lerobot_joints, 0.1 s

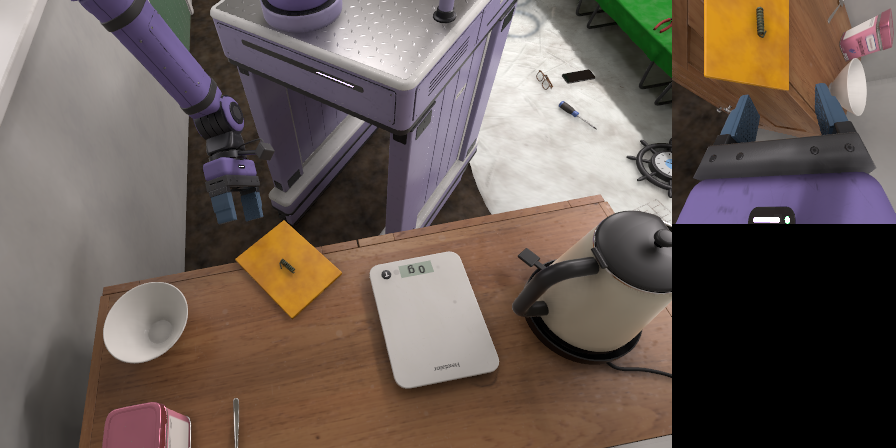R joints 5 59 20 132 -29 -56 98, 725 143 61, 58 63 -52, 67 0 74, 70. Camera 963 590 713, -41 -36 -84, -57 82 -7
{"j1.pos": 5.0, "j2.pos": 58.9, "j3.pos": 19.5, "j4.pos": 131.5, "j5.pos": -29.1, "j6.pos": -56.4, "j7.pos": 97.6, "grip.pos": 74}

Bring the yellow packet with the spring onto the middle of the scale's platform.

{"j1.pos": 6.7, "j2.pos": 62.5, "j3.pos": 17.6, "j4.pos": 129.8, "j5.pos": -39.8, "j6.pos": -62.0, "j7.pos": 94.4, "grip.pos": 74}
